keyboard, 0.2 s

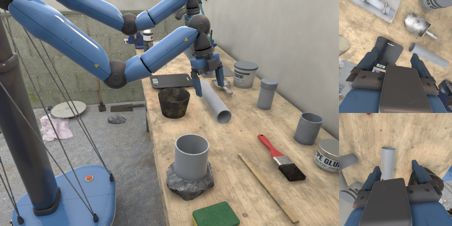R 153 376 820, 25 97 -4, -86 20 -46, 88. L 131 299 1215, 15 99 1, 43 -5 -90, 94. Camera 521, 0 51 86, 100 -1 0

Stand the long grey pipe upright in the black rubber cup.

R> d13 f15 w44 i3 e7 j2
